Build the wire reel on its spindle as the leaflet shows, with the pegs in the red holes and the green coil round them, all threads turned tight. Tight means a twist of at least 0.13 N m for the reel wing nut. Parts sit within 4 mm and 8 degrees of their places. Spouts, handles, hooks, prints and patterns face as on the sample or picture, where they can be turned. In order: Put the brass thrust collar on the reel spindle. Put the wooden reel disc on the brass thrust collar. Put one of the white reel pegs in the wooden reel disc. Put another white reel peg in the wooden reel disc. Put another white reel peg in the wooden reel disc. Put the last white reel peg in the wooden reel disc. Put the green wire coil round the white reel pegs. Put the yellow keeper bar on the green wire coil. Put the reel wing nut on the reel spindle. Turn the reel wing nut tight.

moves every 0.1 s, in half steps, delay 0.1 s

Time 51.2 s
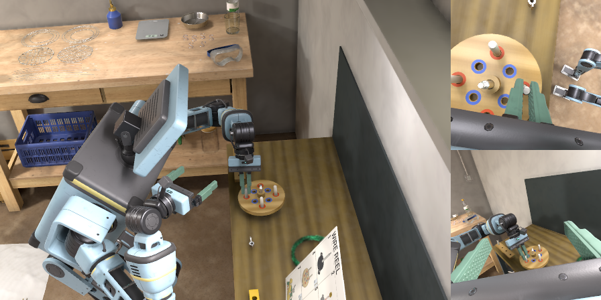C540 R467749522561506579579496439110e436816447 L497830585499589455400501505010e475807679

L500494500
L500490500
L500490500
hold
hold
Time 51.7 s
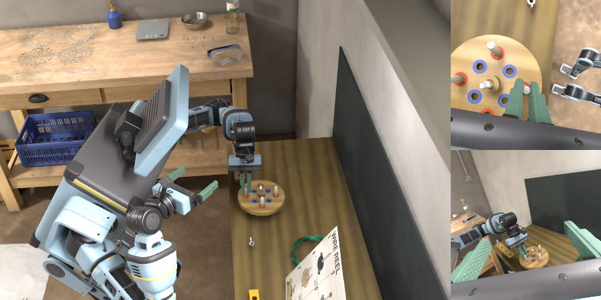C540 R468749522561506579579496439110e436816447 L497828585497590456400500506010e476806678

L500506500
L500514500
hold
L500506500502500502524
L500502500
L498500500
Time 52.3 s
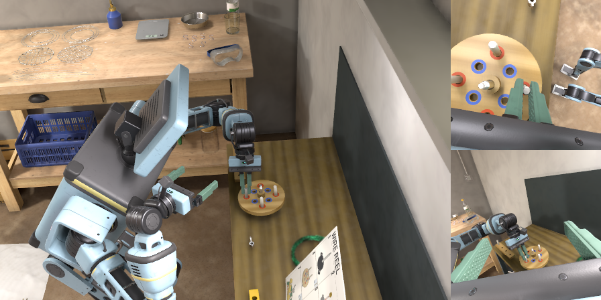C540 R468749522561506579579496439110e436816447 L497829585498590456400500505010e475806678

hold
L500498500
hold
hold
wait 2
L500488500
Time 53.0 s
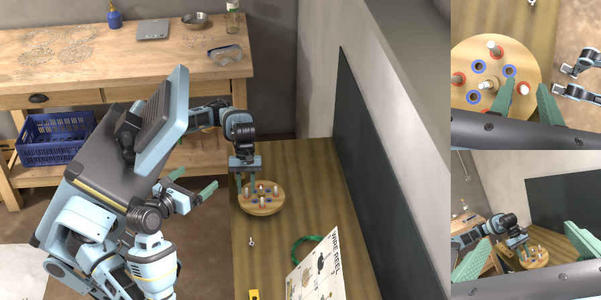C540 R468749522561506579579496439110e436816447 L497829585497590457400500505034e476806678

L499476504
L499468515498494500500
L498466531498486500500
L496472560500478500500
L494478587500472500500
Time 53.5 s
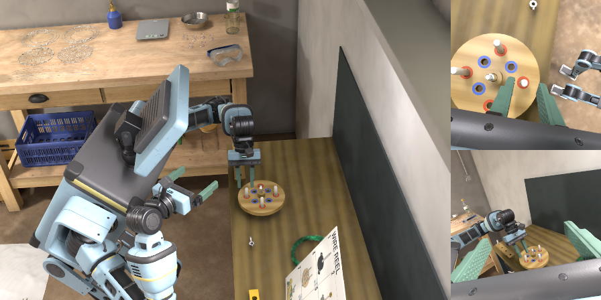C540 R468749522561506579579496439110e436816447 L497824587499590456400500502034e474803680

L493484600500468500500
L491490604500468500500
L492496606500468500500
L492498606500468500500
L492500606500468500500e369416540
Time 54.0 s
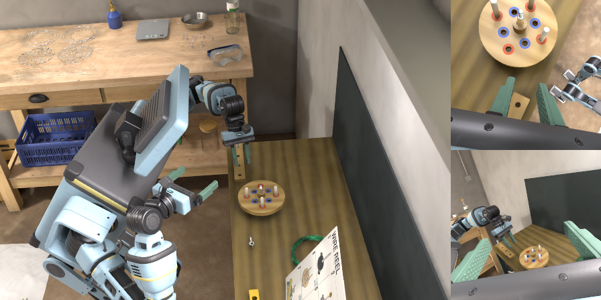C540 R468749522561506579579496439110e436816447 L495819615512590458404500471034e448789701

L492504606500466500500e374424523
L492508608500466500500
L492512608502468500500
L492516606502468500500
L493524604500466500500
